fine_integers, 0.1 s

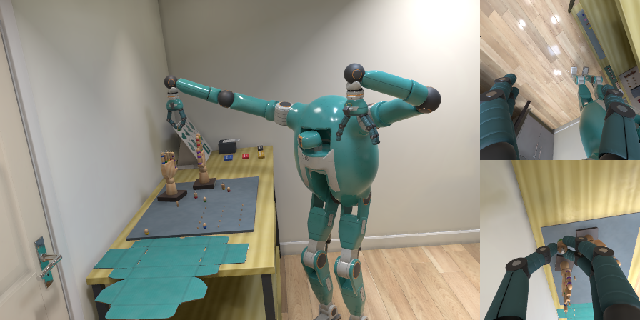R 357 -706 1167, -2 -1 -100, -55 84 0, 5, tips 0 -11 145, 12 12 147, -12 11 146. L 368 348 1177, 0 0 -100, 0 -100 0, 126, tips 0 75 145, 12 -74 147, -12 -74 147. Base. Camera 1769 1133 1560, -68 -68 -26, -68 72 -11
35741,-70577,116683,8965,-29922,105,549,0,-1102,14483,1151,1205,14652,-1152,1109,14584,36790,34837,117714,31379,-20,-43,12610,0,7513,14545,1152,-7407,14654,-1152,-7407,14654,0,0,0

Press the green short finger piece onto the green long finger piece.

35759,-70597,116688,8955,-29902,131,0,0,-425,14194,1151,526,14422,-1151,661,14414,36804,34840,117742,31379,-19,-25,12610,0,7513,14545,1151,-7406,14654,-1151,-7407,14654,20,10,2
